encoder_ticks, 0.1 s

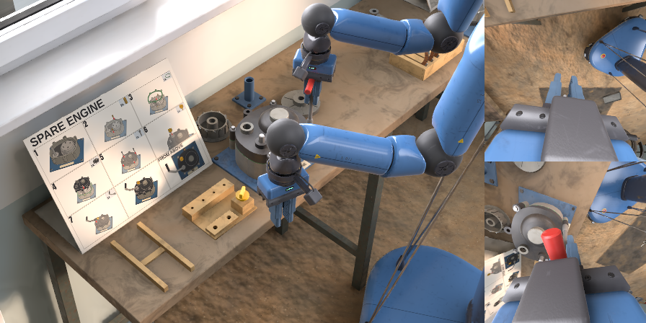R joints -26 11 100 0 -111 118, 451 -33 199, 0 0 -100, -100 3 0, 10. L joints 21 6 104 0 -110 -69, 441 356 186, 0 0 -100, -74 -67 0, 19. Torso joints 830. Base. Camera 245 1430 1402, 18 -70 -70, -97 -25 0
1751,2169,3188,2049,788,3387,10,2288,2117,3227,2047,799,1266,19,830,0,0,2048

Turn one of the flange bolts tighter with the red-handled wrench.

1752,2170,3190,2049,785,3375,0,2287,2117,3228,2046,799,1266,19,830,0,0,2048
